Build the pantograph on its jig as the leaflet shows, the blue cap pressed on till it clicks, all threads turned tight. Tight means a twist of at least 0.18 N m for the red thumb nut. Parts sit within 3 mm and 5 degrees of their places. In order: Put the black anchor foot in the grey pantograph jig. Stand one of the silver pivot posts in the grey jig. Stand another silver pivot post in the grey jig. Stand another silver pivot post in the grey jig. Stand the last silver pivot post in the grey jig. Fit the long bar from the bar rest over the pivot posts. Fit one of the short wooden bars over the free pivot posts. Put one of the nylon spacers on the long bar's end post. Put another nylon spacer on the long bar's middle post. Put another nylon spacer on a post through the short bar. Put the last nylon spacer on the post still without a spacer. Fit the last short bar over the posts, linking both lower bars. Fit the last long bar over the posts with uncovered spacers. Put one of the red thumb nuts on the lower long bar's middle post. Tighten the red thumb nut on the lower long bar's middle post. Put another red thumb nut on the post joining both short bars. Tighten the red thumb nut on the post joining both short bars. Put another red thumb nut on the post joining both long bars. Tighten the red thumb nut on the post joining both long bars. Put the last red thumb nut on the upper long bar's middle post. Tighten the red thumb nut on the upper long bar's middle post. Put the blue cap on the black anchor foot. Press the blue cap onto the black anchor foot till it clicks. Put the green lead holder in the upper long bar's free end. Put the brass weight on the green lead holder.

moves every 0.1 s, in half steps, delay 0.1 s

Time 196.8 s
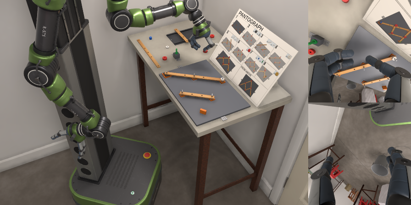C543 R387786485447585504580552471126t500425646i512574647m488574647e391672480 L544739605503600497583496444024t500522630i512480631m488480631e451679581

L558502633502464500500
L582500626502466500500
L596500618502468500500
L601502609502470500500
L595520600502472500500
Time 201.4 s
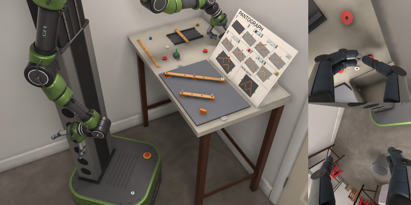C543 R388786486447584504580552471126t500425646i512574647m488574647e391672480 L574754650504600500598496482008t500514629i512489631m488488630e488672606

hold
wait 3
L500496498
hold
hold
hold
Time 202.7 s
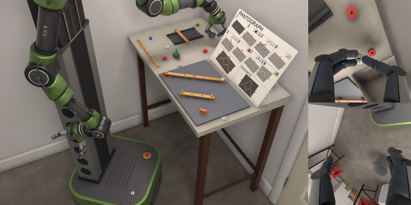C543 R388786486447584504580552471126t500425646i512574647m488574647e391672480 L568749644505600500598496480008t500514629i512489631m488488630e476677597

L403496390500508502500
L410498384498508500500
L422500379498508500500
L434500373498508500500
L444500368500508502500
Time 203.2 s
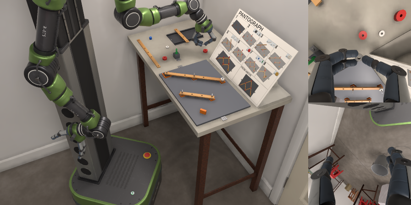C543 R388786485447584504580552471126t500425646i512574647m488574647e391672480 L550748621504600500597496475008t500514629i512489631m488488630e457679584

L454500364500508500500
L460500362498508500500t500499500i500502499
L465500359498508500500
L472500363498508500500
L478500375498508500500
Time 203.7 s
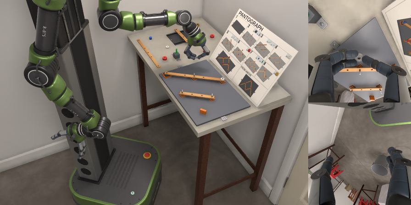C543 R388786485447585504580552471126t500425646i512574647m488574647e391672480 L539748591504600500595497469008t500514629i512489631m488488630e437677580

L485502395498506500500
L491510432
L497518468
L500516492
L500508498
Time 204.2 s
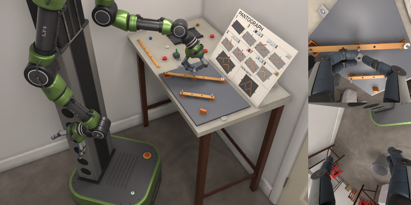C543 R388786485447585504580552471126t500425646i512574647m488574647e391672480 L535750571503600499594497465008t500514629i512489631m488488630e433676587

hold
hold
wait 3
L502500502
L502502502
hold
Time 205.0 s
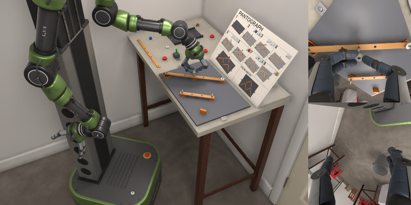C543 R388786485447585504580552471126t500425646i512574647m488574647e391672480 L535751571503600499594496465008t500514629i512489631m488488630e434676587

hold
hold
L500504504
L502508510
L502512510500502500500
L502512508
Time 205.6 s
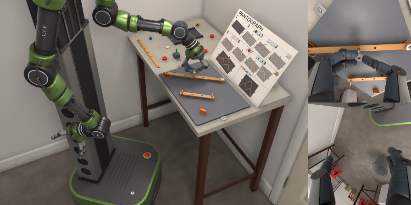C543 R388786485447585504580552471126t500425646i512574647m488574647e391672480 L536752572503600499594496465008t500514629i512489631m488488630e434676587

L500512504
L500512502
L500514500
L500516500
L500516500
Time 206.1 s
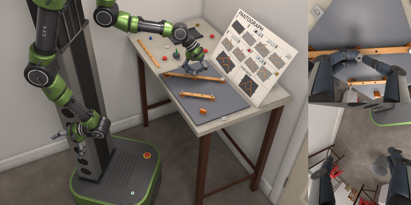C543 R388786485447585504580552471126t500425646i512574647m488574647e391672480 L536755572503600499593496465008t500514629i512489631m488488630e435677586

L500514500
L500512500
L500512500
L498512500
L500512500
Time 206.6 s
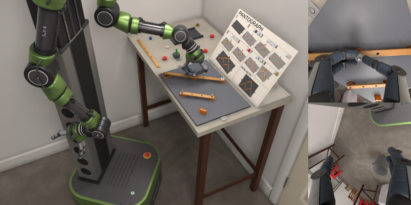C543 R388786485447585504580552471126t500425646i512574647m488574647e391672480 L536758572503600499593496464008t500514629i512489630m488488630e436677586

L500508500
hold
hold
hold
Li500501500
Lt500499500i500501500
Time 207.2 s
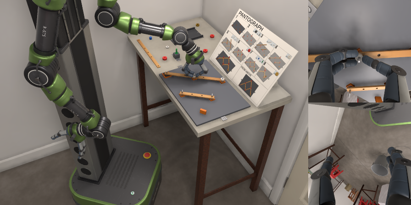C543 R388786485447585504580552471126t500425646i512574647m488574647e391672480 L536759572503600499593496464008t500514629i512489630m488488630e436677586

Lt500502500i500498500m500498500
Lt500503500i500497500m500497500
Lt500505500i500495500m500495500
Li500494500m500495500
Lt500503500
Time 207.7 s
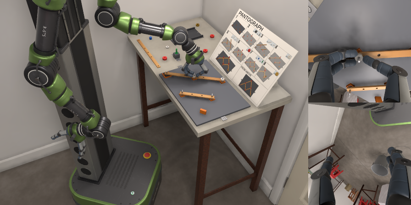C543 R388786485447585504580552471126t500425646i512574647m488574647e391672480 L536759572503600499593496464015t500517629i512486631m488484630e436677586

hold
L500496500
L500488500
L498476500
L498466500
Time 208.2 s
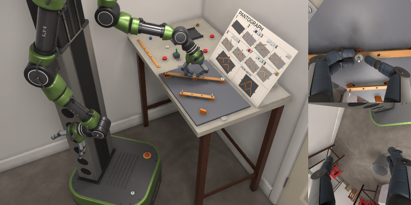C543 R388786485447585504580552471126t500425646i512574647m488574647e391672480 L536758572503600499593496465020t500519629i512482631m488482630e436677586

L505458514498498498500t500502500i500498500m500498500
L518448537498494496500
L535444568498490492500
L549446596497486486500
L553456616495484482500
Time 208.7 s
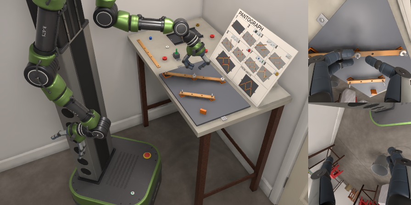C543 R387786485447585504580552471126t500425646i512574647m488574647e391672480 L540748580507600498595493468023t500521629i512480631m488480630e436677583

L552466628495484480500
L546480636495484484500
L539492640498484490500
L533504641500484502500
L531516641503484512500
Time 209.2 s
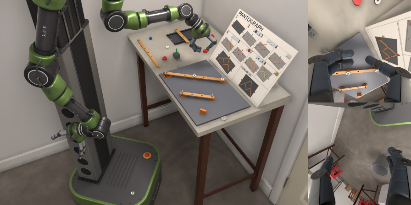C543 R388786485447585504580552471126t500425646i512574647m488574647e391672480 L551742609519598495596481481024t500521629i512480631m488480630e448679579

L544524628503482518500
L565530607505478522500
L579536572505480520500
L578540534505482514500
L556536507
